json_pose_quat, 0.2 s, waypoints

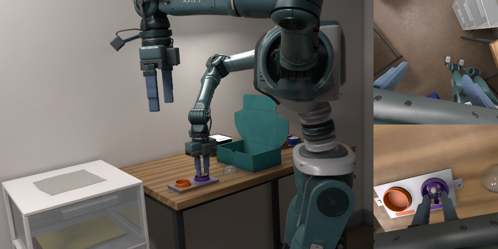R 374 -124 40, 1 -1 -100, -71 -70 0, 23. L 347 429 385, 0 0 -100, 0 -100 0, 110. Base. Camera 105 1278 501, 21 -96 -19, -98 -20 -8
{"right": {"position": [0.374, -0.124, 0.040], "rotation": [0.001, 0.923, -0.385, 0.004], "gripper": 0.023}, "left": {"position": [0.347, 0.429, 0.385], "rotation": [0.000, -1.000, 0.000, 0.000], "gripper": 0.110}, "base": [0.000, 0.000, 0.000]}

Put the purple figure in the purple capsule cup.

{"right": {"position": [0.374, -0.124, 0.039], "gripper": 0.042}}
